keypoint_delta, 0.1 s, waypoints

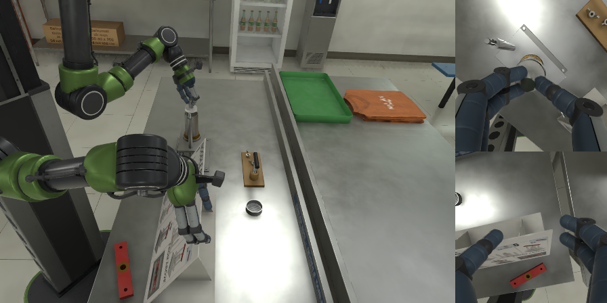R -23 512 398, 35 94 -4, -11 0 -99, 67, tips 0 -43 145, 12 41 147, -12 42 147. L -108 586 1011, 17 97 19, 66 3 -75, 8, tips 0 12 145, 12 -13 146, -12 -14 146. Base. Camera 853, 3 63 77, 100 -5 0

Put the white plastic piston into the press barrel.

R500500499500500506499500497t500500500i500501500m500500500 L502509499494500507504500495t500491496i500507497m500509496 B500500500
